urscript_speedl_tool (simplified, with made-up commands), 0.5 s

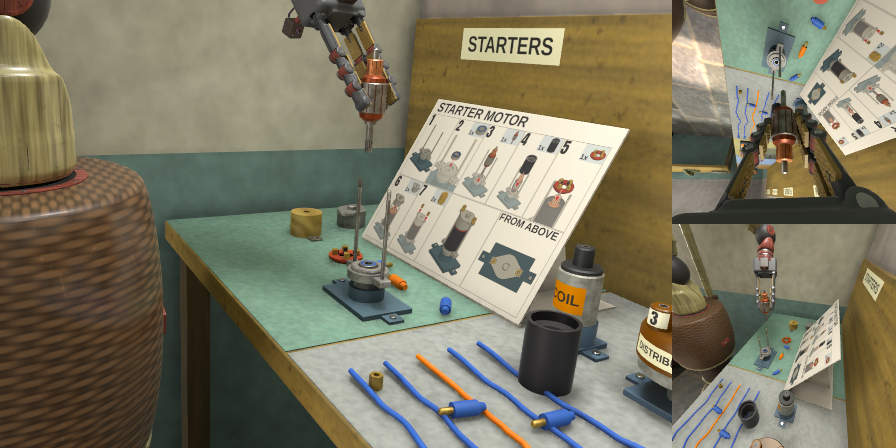R 51 58 868, 44 80 -41, 68 1 73, 37. Camera 347, 2 27 96, 100 -6 0

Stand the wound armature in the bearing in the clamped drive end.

speedl(in_tool([0.037, -0.025, 0.131, 0.11, 0.00, 0.14]), a=5)
rq_move(203)
